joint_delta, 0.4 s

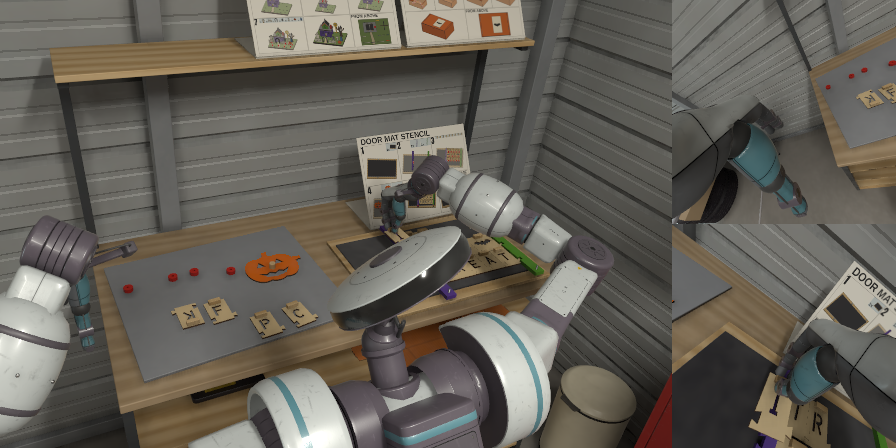R joints 121 69 -73 100 72 -70 30, 805 -423 94, 0 -1 -100, 100 4 0, 6, tips 21 44 153, 30 70 155, 5 71 155. L joints 29 85 60 130 90 -110 46, 455 476 303, 0 1 -100, -97 -26 0, 119, tips 21 14 152, 30 -130 154, 6 -130 154. Torso joints 281. Base. Camera -449 439 1021, 75 -40 -53, -44 -90 6

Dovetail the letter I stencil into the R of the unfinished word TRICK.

R515530487411538527405494t503527490i499483492m501491496 L502503502497503499500500 T497 B500500500
